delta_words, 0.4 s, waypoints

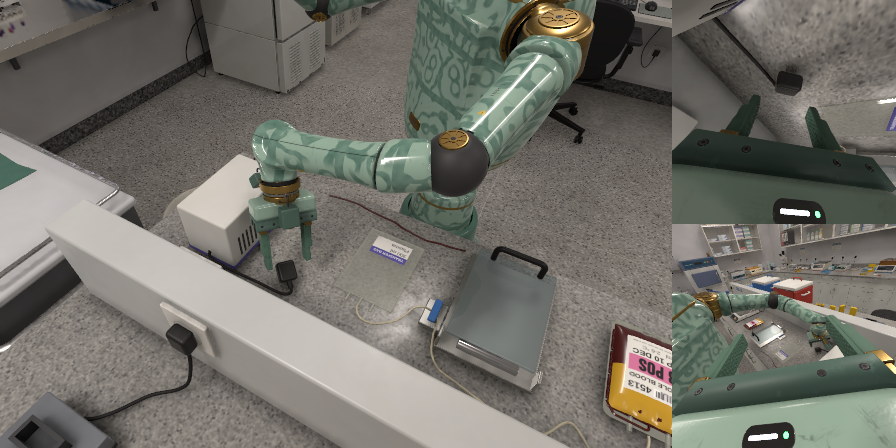R -78 229 899, 38 11 -92, -92 -9 -39, 110. L -77 610 488, 6 92 -39, 91 11 40, 64. Camera 685, 2 73 69, 100 -2 0

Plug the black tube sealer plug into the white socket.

R right 0 L left 4 down 38 near 1 tipaway 0 close 10
